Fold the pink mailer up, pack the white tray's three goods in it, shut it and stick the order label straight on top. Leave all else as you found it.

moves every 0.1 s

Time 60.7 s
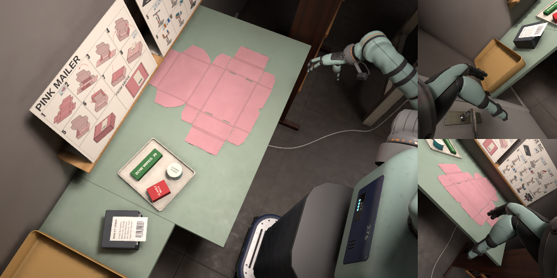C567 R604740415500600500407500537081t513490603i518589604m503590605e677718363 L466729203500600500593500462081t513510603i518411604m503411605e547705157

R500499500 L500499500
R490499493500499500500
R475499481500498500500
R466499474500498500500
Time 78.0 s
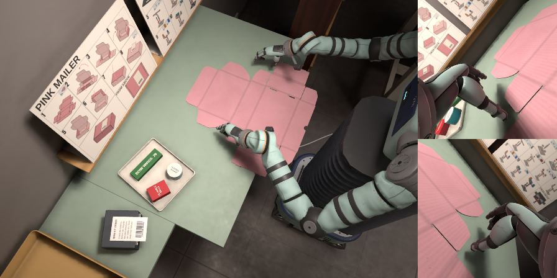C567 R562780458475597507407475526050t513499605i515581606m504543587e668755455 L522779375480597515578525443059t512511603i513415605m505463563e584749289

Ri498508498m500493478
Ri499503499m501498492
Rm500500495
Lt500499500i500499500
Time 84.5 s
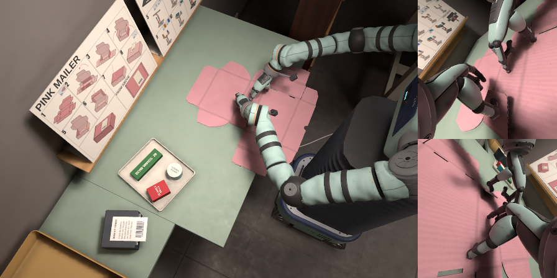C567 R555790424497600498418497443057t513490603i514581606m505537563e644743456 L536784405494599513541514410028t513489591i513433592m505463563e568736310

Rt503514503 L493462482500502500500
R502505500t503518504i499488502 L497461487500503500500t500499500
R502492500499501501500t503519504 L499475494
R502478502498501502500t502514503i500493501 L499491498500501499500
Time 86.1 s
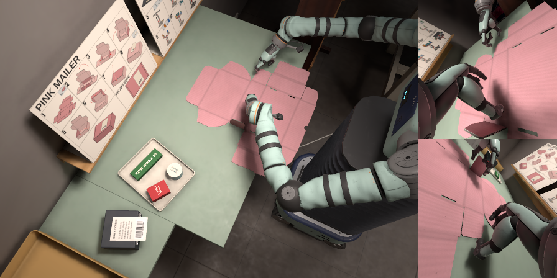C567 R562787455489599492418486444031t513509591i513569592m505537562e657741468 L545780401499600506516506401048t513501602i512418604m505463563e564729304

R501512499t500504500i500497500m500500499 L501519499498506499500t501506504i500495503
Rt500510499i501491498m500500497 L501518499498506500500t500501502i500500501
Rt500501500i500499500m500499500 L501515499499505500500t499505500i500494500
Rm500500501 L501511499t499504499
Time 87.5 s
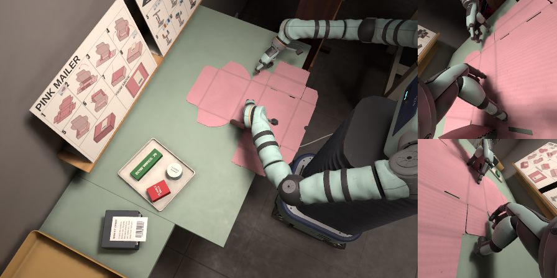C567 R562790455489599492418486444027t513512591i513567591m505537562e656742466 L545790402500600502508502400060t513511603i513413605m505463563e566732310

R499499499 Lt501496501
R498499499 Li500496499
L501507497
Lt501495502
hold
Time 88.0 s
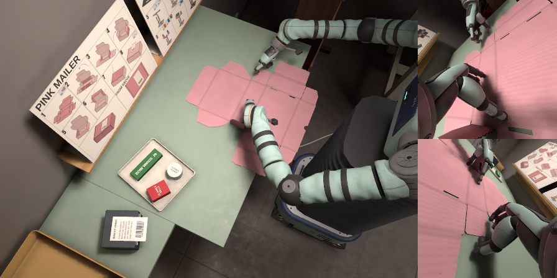C567 R562790455489599492418486444027t513512591i513567591m505537562e656742466 L545790402500600501508501400062t513511603i513410604m505463563e565732310

Lt501494502
hold
R500501499 Lt501494502i500501500
R500507499500501500500
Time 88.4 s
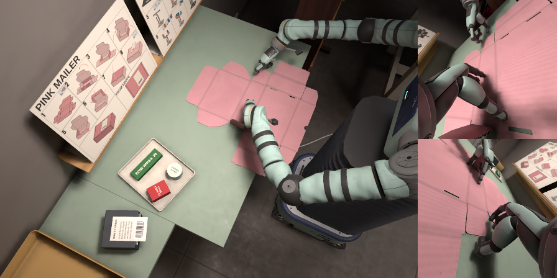C567 R562791455489599492418486444027t513512591i513567591m505537562e656742466 L545790402500600501508501400061t512511603i513410603m505463563e565732310

R499510498
R498505496 Lt502493502i500501501
R498501494 Li500502501
R497501493
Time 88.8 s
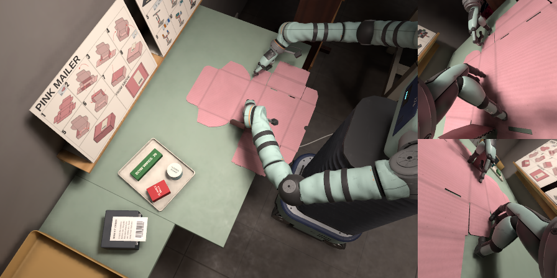C567 R561793453489599492418486445027t512512591i513567591m505537562e655743465 L545790402500600501508501400061t512510603i513411604m505463563e565732310

R497499494 Li500503501
R498494495t501500500
R498488495
R497481493t502501499 Lt502491503
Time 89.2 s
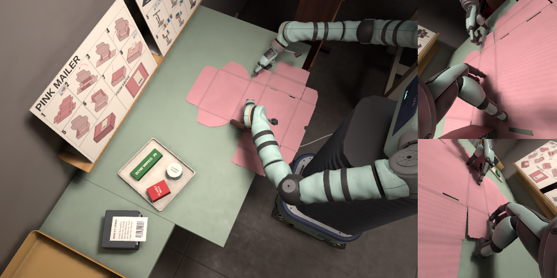C567 R561790452489599492418486445029t511511591i513567591m505537562e655742465 L545790402500600501508501400062t513511603i513411604m505463563e565732310

R495477490t503501499 Li500503501
R493475485t504502499 Lt502490503
R493479484 Li500503500
Rt504503499 Lt503490503
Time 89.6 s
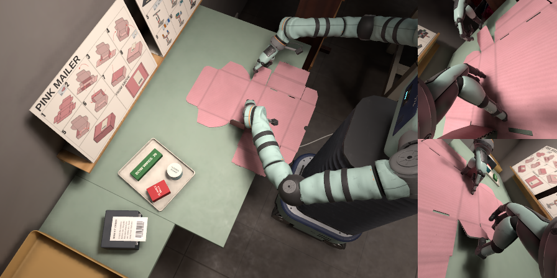C567 R559780448489599492418486444028t511511591i513567591m505537562e654739467 L545790402500600502508502400061t512511603i512412604m505463563e566732309

R498498495 Lt503490503
Rt505502499 Lt503489503i501504501
Li501506502
Li501508502
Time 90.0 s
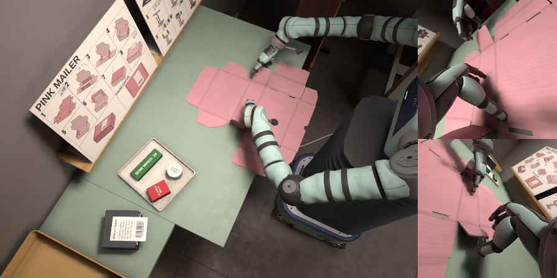C567 R559780448489599492418487444027t513513590i513567591m505537562e653739467 L545790402500600502508502400060t512511603i513413604m505463563e566732309

Lt503488503i501509502
R496498492500501501500t504500500 Li501510503
R492492483500503501500 Li501511503
R488491476500506500500t504500500 Lt504487504i501512503
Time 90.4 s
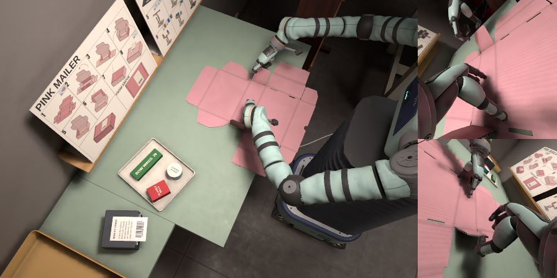C567 R557777445488599493416486447026t513513590i513567591m505537562e652739467 L545790402500600502508502400059t512511603i513415605m505463563e566732309

R486495473500508500500e491506488 Li501512502
R486501473499509500500
R487507475499510500500t503498501
R488513477500511501500t502496501 Lt503488503
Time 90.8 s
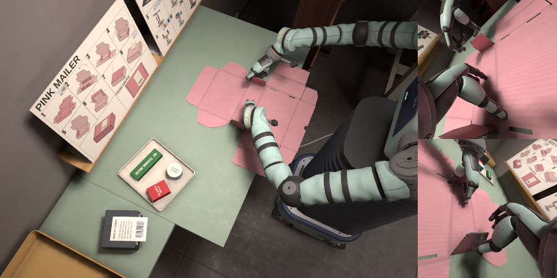C567 R551778434488599494410487459026t517513590i513567591m505537562e647741462 L545790402500600503508503400057t513510604i514418605m505463563e566732309

R488516479500512501500t500497501
R490518482500512501500t498498501
R492519485501511501500
R494517490501508500500t497500500 Lt503487503
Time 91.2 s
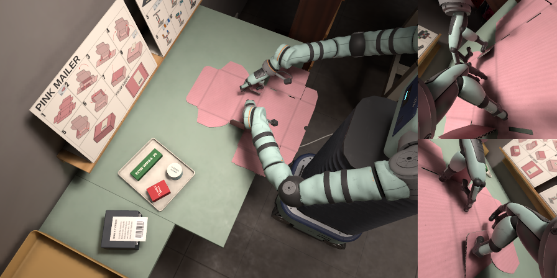C567 R546786427487599496404486474029t515511591i513567591m505537562e645746453 L545790402500600503508503400057t513510603i513418606m505463563e566732309

R497510495 Li500509501
R501497503t498501500
R506480513 Lt502487503
R509467518500499501500t499501500
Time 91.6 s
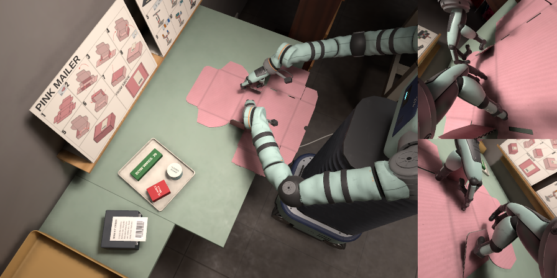C567 R548782430487599497404486476028t513511591i513567591m505537562e646746454 L545790402500600503507503400057t513510603i513418605m505463563e566732309

R509460514500497500500
R515466503499498501500
R529484486499502504500 Li500509502
R540497474499505506500t500501500i500499500 Lt502486504
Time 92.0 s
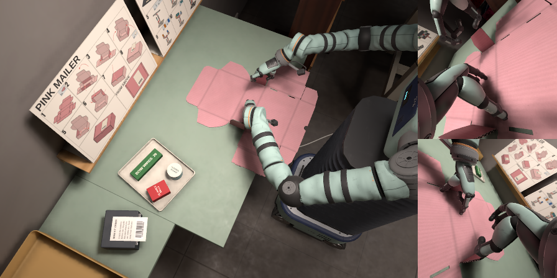C567 R557771428482598497405482476028t513512591i513567591m505537562e653746460 L545790402500600503507503400057t513510603i513418606m505463563e566732309

R543501470499506507500
R544502470499507507500t500502500i500498500 L504502498500503500500
R544502470499507507500t500501500i500499500 L510489498500511500500i500509501
R544502470499506507500i500499500 L518484498501516500500
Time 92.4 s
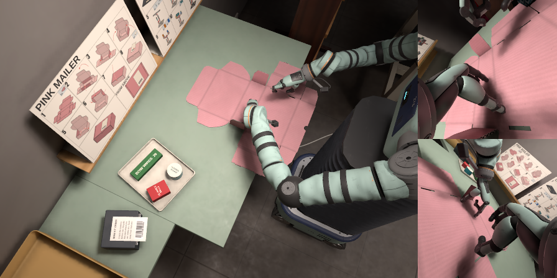C567 R576772415471596498405471486025t513513591i513565591m505537562e671758452 L547787401500600503496503400041t514499606i513427607m505463563e565731308

R545502469500506507500 L526492496501517500500t501501500i500493499
R546501469500507507500i500499500 L526503496500514500500t499510498i500487498
R546501469499507507500t501501500 L514508497t498511497i500487497
R541504472499506507500i500499500 L504510499t498508498
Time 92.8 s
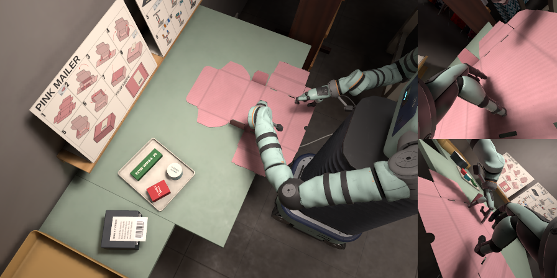C567 R595773402460592500408460496024t513514591i513564592m505537562e693765437 L555789400500600503481503402055t513506605i513415605m505463563e565732307

R534510476500506507500 L501511500t499505499
R525518482499506506500i500499500 L500509500
R514529490499506506500 Li500499500
R506537496500505506500t500501500e521496485
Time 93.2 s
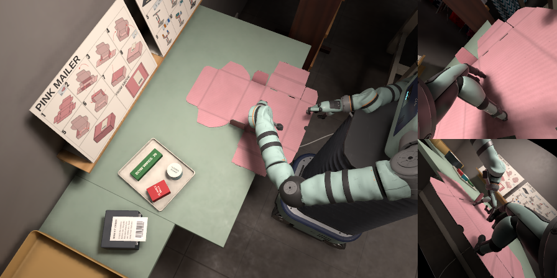C567 R605783396451587504413451505023t514514591i513563592m505537562e711764425 L556790401500600502481502402060t512511603i513412604m505463563e566732309

R501540498500505506500e514497483
R500533498500504504500
R500516498
R500503500 Lt500498500
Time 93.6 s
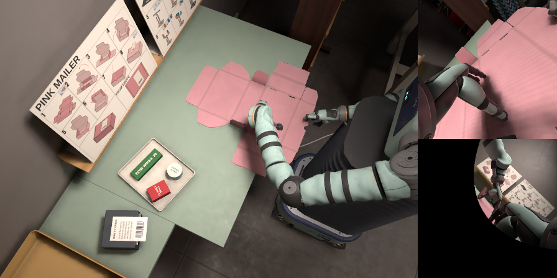C567 R605794395447585506416447509023t513515591i513563592m505537562e715763419 L556790401500600501481501402060t513510603i513412604m505463563e566732309

R500499500500500500500
R499499500 Lt500498501
hold
Lt500497501
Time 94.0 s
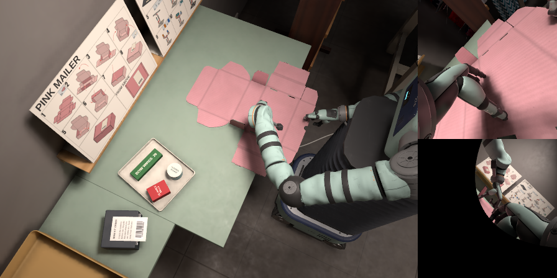C567 R605794395447585505416447509023t513515591i513563592m505537562e715763419 L556790401500600501481501402060t513510603i513412604m505463563e566732309

Li500501500
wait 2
Lt500497501i500501500
R495499501 Li500502500
R481499507 Lt500496501i500503501
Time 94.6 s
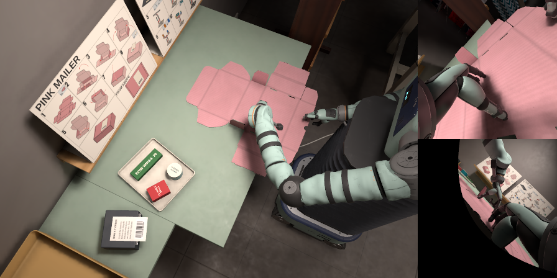C567 R603794396447585506416447509023t513515591i513563592m505537562e715763419 L556790401500600501481501402060t513510603i513413604m505463563e566732309

R473497511 Lt500496500i500505501
R481492508 Li500506502
R493487503 Li500507502
R499485500 Lt500494501i500508502
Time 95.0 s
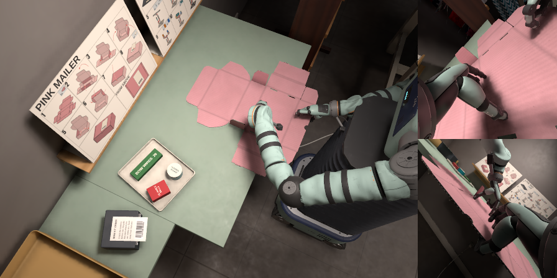C567 R596791399448585506416447509024t514514591i513563592m505537562e708765422 L555790400500600501481501402059t513510603i513414604m505463563e566732309

R499483500 Li500509502
R495479501t500501499 Li500510502
R490476504t500502498e487502509
R485477507t500503498e482503511 Li501509502
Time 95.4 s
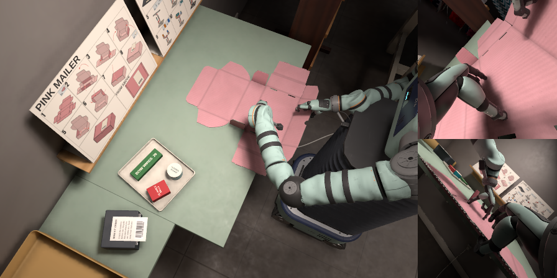C567 R594782400447585506416447509025t514513591i513563592m505537562e705766425 L555789400500600501481501402057t513510603i512418605m505463563e566732309

R481480508e479504509 Lt500494501
R477485509500500499500t499504498 Li502508502
R475490511500500497500 Lt500495501
R475496511499500495500t500504498 Li502509501
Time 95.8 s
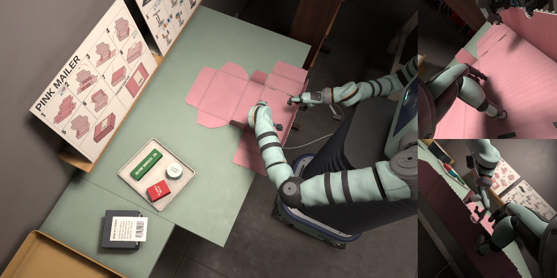C567 R585778405450586505414449509024t514514591i513563592m505537562e695767428 L555790400500600502482502402055t513509603i512418606m505463563e566732308

R476501511499500494500
R478505510499500493500 Li502508501
R480508509500500493500t499503499
R484511507500500493500
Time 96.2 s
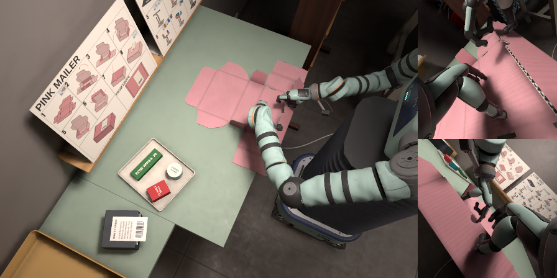C567 R576781408459591504410458509022t515516589i513563592m505537562e683767431 L555790400500600502482502402055t513509603i512419605m505463563e566732308

R488510506499500494500 Li502509502
R493506504t498501500
R500501501500500500500
R511492495501500506500t498500501e516501500 L501508498501501499500t500496500i503508501
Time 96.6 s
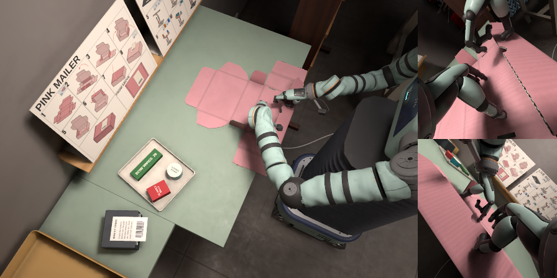C567 R576781409460592504409460509020t514517589i513563592m505537562e680767431 L555790400500600503481503402055t513509603i512420606m505463563e566732308

R524485493501498511500t497497502i500502500e531500504
R536486496501492511500t498496502e542493521
R542491502500486509500t498495502i500503500 Li502507501
R538496509499483506500t498496501
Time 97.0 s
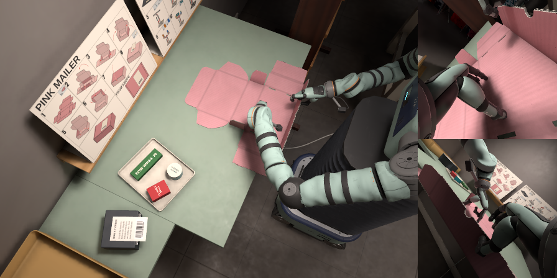C567 R591776408447585498415447496026t512513591i513566592m505537562e697764440 L555790400501600503481503402054t513508603i513420606m505463563e566732308

R532501514499482504500t500498500
R526504518499482503500t502499499
R522506520499483502500t502500499 Lt500495501
R521506521499483502500
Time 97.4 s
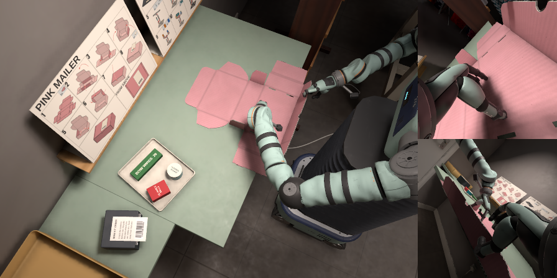C567 R602778415446582483422443475028t513512590i513567592m505537562e707749462 L555789400501600503481503402054t513509603i513420606m505463563e566732308

R519505519500485501500 Li501507501
R511502512500491500500
Lt500496500
hold
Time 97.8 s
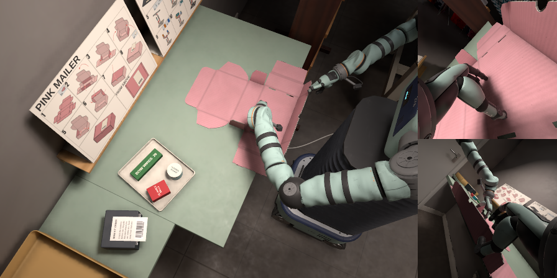C567 R606779419448582477425443466028t513512590i513567592m505537562e708738472 L555790400501600503481503402054t513509603i513421606m505463563e566732308

hold
hold
hold
hold
Lt501496500
hold
Lt502496500
Lt502496501
Lt503496501
hold
Lt503496501
Lt504496501
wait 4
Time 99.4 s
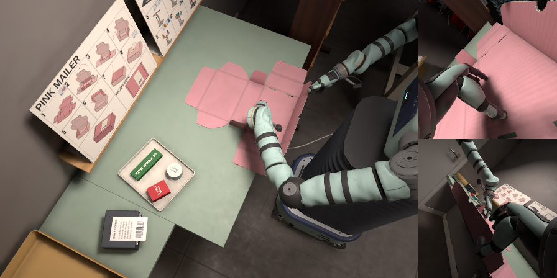C567 R606779419448582477425443467028t513512590i513567592m505537562e708738472 L555790400501600503480503402055t513509602i513421606m505463563e566732308

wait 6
Li500507501
hold
R499500501500499500500
R496503510500496500500
R493505519500493500500
R487500521500492500500
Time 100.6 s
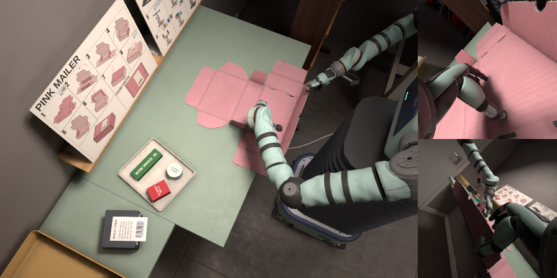C567 R605780423449582474427443462028t513512590i513567592m505537562e704734476 L555790400501600503480503402055t513509602i513421606m505463563e566732308

R481494517500491500500
R476491511500489500500
R473489505500487500500t501500500
R473489496500486499500
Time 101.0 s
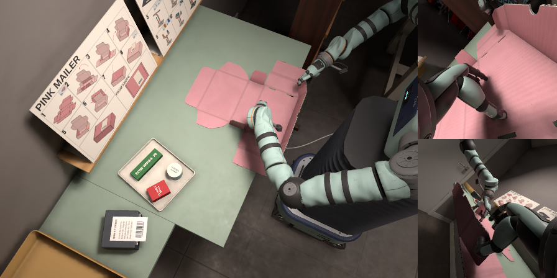C567 R595777428453581465435442451028t514511591i513567592m505537562e687723485 L555790400501600503480503402055t513509602i513421606m505463563e566732308

R474490486500486499500t500501500
R479492477500486500500
R485494471501487500500 Li501506501
R493498467501487499500t499501500
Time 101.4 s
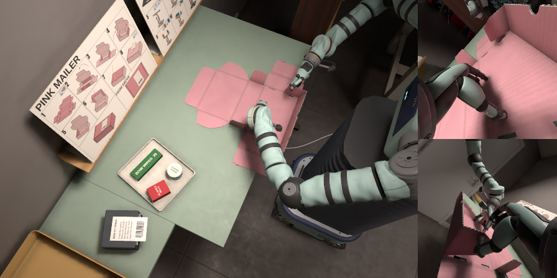C567 R586774419462582457446442438028t514512591i513567592m505537562e668717486 L555790400501600503480503402055t513509602i513421606m505463563e566732308

R501502466500487499500t499501500
R506505471500490500500
R509505477500494500500
R508504486500497500500
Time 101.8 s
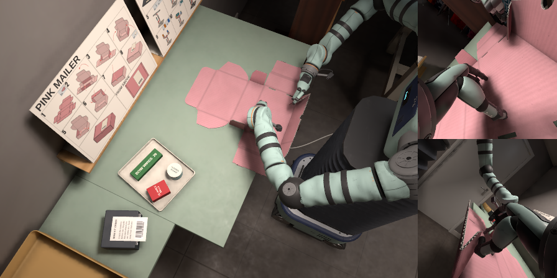C567 R588776407469582452456443431027t513512591i513567592m505537562e660718483 L555789400501600503480503402055t513509602i513421606m505463563e566732308

R503501497500500500500
R494495512500504500500
R488489524500507500500
R492483524500509500500
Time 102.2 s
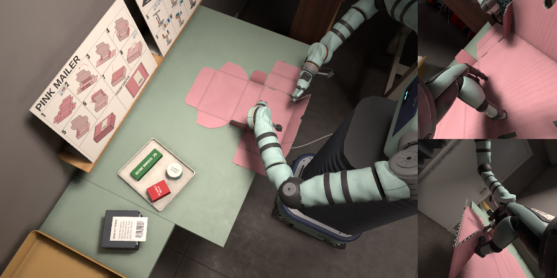C567 R586775411467582453453443433027t513512591i513567592m505537562e662717484 L555789400501600503480503402055t513509602i513421606m505463563e566732308

R497478519500509500500
R500476516500509500500
R502478516500510500500
R515491521500513500500 Li500506501
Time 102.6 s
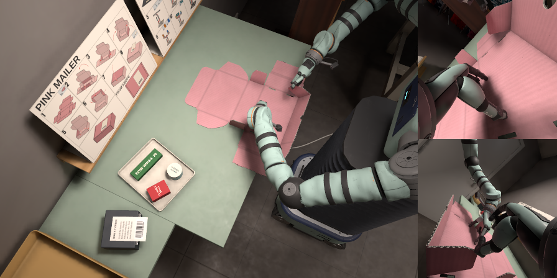C567 R586765419460582459443443441027t513512591i513567592m505537562e670711488 L555789400501600503480503402055t513509602i513421606m505463563e566732308

R529504526500517499500
R534511528500518499500
R532515528501518499500
R526520528501519499500
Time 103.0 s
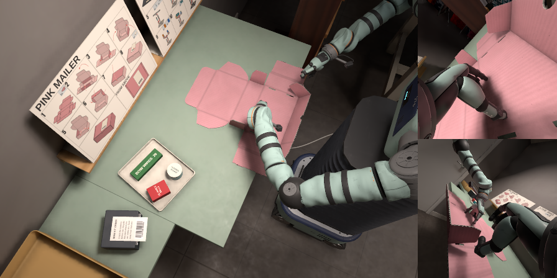C567 R599769432453583471429445457027t513512591i513567592m505537562e695718486 L555789400501600503480503402055t513509602i513421606m505463563e566732308

R520524527501519499500
R517526527501519499500 Li501505500
R515526525501519499500
R510527520501516499500 Li501505501
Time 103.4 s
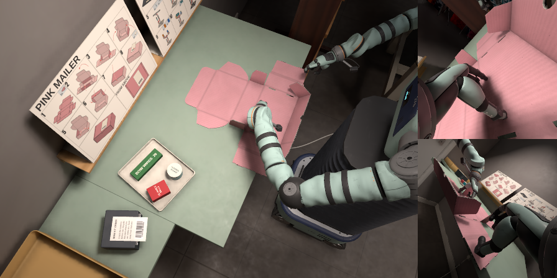C567 R607780444448584486418446478027t513512591i513567592m505537562e713730475 L555790400501600503480503402055t513509602i513421606m505463563e566732308

R503528513501513499500
R498529509501512500500
R494526507500510500500
R483515508500506500500
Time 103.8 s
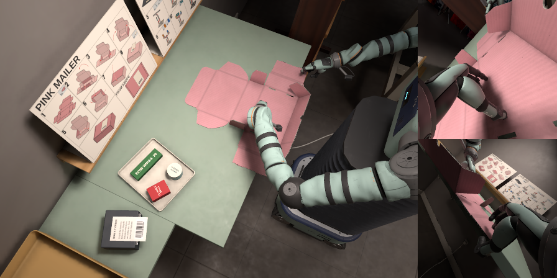C567 R607792449447585495416447492027t513512591i513567592m505537562e717742463 L555789400501600503480503402054t513509602i513421606m505463563e566732308

R474503511
R482492508
R494483502500498499500
R498474498501496500500 Li500504500
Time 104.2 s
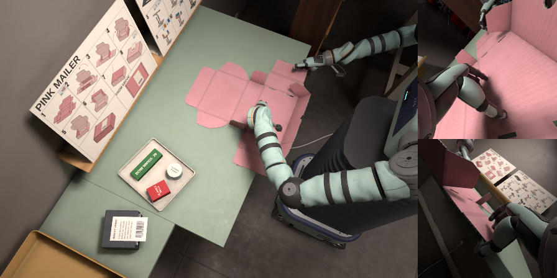C567 R600790453447585495415447493027t513512591i513567592m505537562e710742467 L555789400501600503480503402054t513509602i513421606m505463563e566732308

R497467494500494500500 L501509498
R495463488500490500500t500499500
R492461482500487500500
R490462476500485500500
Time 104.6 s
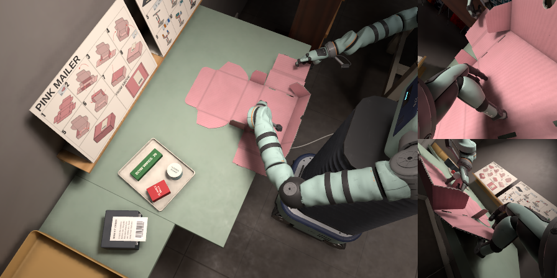C567 R598775448448585489417447481028t513511591i513567592m505537562e706729478 L555790400500600503480503402055t513509602i513420606m505463563e566732308

R488465471500484500500
R487470467499486500500t501501499 Li500505501
R486476465499488499500e464479514
R486483466500490499500e465488508 Li500506501
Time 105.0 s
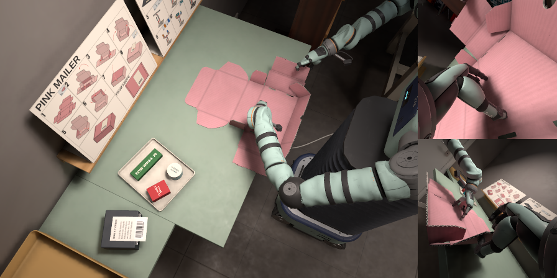C567 R592762433452585478423447465028t513512591i513567592m505537562e692718487 L555790400501600503480503402055t513509602i513421606m505463563e566732308

R489489472500494500500e474497503
R500498497499497500500e496494502
R511507524 Li500507501
R517512530t501501500
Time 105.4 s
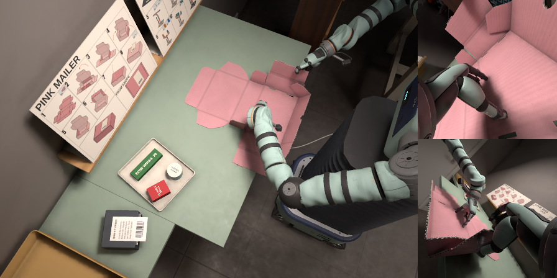C567 R592762432453585475425447461027t513512590i513567592m505537562e689714488 L555790400501600503480503402055t514509602i513421606m505463563e566732308

R519514521
R525508504t501500500
R530502491t499500500 L501505497501498500500t503492502i501510502
R520499490 L501486497505496500500t503493501i500509501
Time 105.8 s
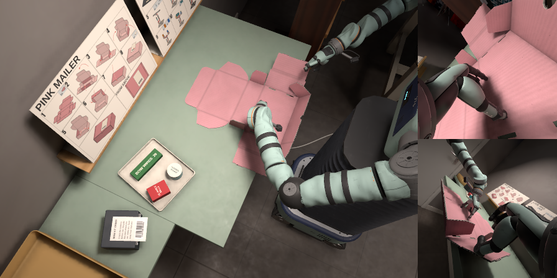C567 R603766436453585475425447461027t514513590i513567592m505537562e701714486 L555789400500600503481503402054t513509603i513422606m505463563e566732307

L501465497509493500500t503490503i500511502
Rt500499500 L501451496511491500500t499497502i499496500
R499498496501500500500t499497501i499503500 L504451493511491500500t497499500i499492497
R487495487503499496500t499496501 L512464484511492501500t498497499i500492498
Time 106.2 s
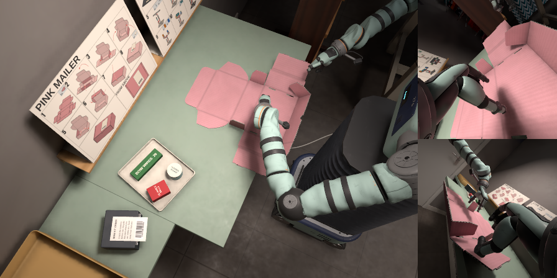C567 R604765434453585475425447460028t513512590i513567592m505537562e702714486 L556772399499598518492517402044t514501605i513426607m505463563e565728297

R476492479504498493500t500497501 L519478477510493500500t499488500i500503500m500500498
R482493485503498495500 L513489483507495499500t499500498i500497497m499500500
R494496494 L504496493t499496501i500505500m500500499
Lt500488500i501513499m500500498
